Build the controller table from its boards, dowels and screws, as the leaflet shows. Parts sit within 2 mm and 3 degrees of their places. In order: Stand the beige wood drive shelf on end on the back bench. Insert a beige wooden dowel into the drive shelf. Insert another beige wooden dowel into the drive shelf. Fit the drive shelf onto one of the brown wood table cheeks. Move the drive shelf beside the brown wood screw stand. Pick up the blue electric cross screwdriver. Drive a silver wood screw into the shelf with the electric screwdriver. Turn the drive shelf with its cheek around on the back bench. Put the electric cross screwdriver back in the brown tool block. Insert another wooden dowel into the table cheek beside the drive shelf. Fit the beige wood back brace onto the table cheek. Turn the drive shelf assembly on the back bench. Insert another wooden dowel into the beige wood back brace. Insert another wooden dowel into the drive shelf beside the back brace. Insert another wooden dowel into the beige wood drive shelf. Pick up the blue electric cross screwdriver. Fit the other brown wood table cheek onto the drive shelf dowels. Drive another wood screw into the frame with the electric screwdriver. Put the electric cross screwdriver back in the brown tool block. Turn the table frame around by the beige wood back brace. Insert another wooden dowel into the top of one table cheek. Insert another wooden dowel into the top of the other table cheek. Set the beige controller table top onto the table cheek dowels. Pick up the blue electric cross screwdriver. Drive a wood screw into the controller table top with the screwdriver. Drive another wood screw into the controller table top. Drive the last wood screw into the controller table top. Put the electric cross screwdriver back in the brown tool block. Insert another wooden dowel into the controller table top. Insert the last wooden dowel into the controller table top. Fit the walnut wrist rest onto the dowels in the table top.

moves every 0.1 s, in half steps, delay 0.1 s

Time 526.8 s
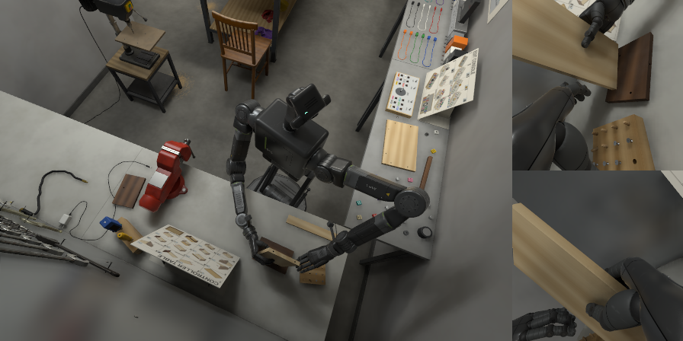C566 R516809285591501459460477411008t517539624i522564625m505562625r488558619l473559609e470819402 L562819281495597475597511523096t515530612i521376612m504376613r487375609l471379589e632716320

R480510508e483498505
R480510508
R483506508t500539477i498473488r501493497
R489496505
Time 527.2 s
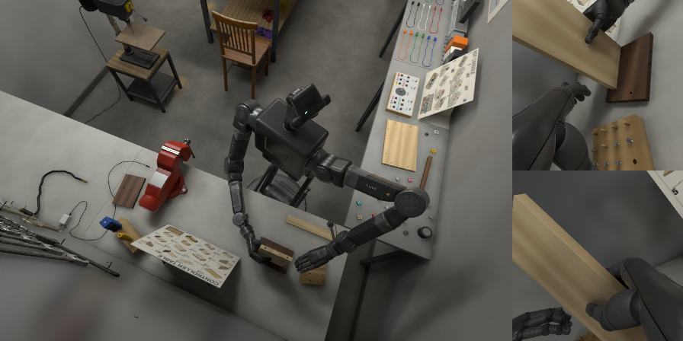C566 R512810286591500459460477411008t517539624i522564625m505562625r488558619l473559609e468819404 L562819281495597475597511523096t515530612i521376612m504376613r487375609l471379589e632716320

R497486503
R501476501
R499474501
hold
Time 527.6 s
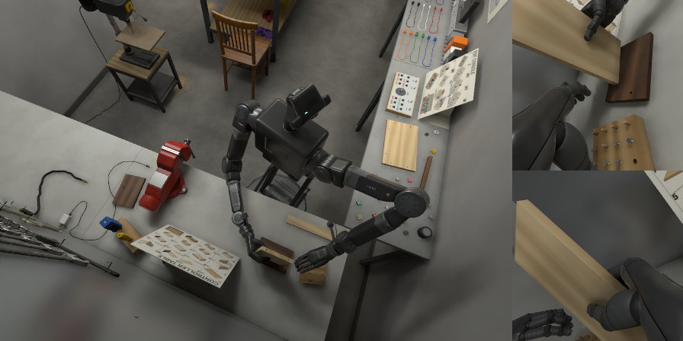C566 R512808287591501459460478411008t515539624i518564625m505562625r489557619l473559609e465818404 L562819280495597475597511523096t515530612i521376612m504376613r487375609l471379589e632716320

hold
hold
hold
hold
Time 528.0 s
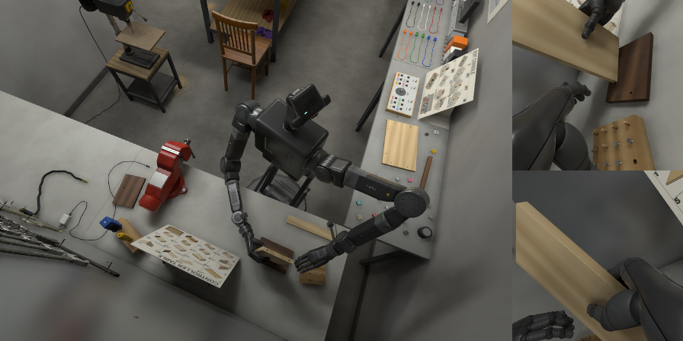C566 R512807287591502459460478411008t515539624i518564625m505562625r489557619l473559609e463817404 L562819280495597475597511523096t515530612i521376612m504376613r487375609l471379589e632716320

hold
R499494501
hold
hold
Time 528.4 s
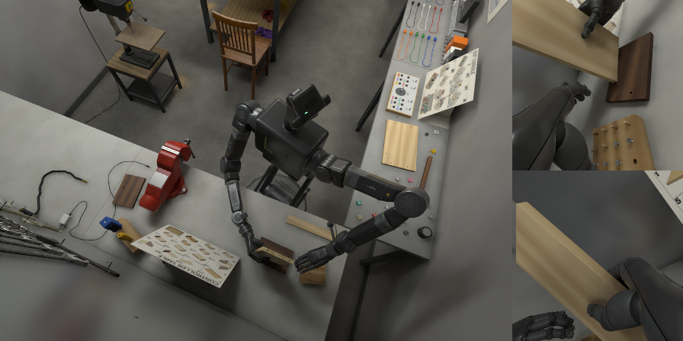C566 R512806287591502459460477411008t515539624i518564625m505562625r489557619l473559609e463817404 L562819280495597475597511523096t515530612i521376612m504376613r487375609l471379589e632716320

hold
R497498497496500493500e521506496
R494500494491502484500e545514496
R494504494488504481500e555514494
R496504496489504483500e547510494
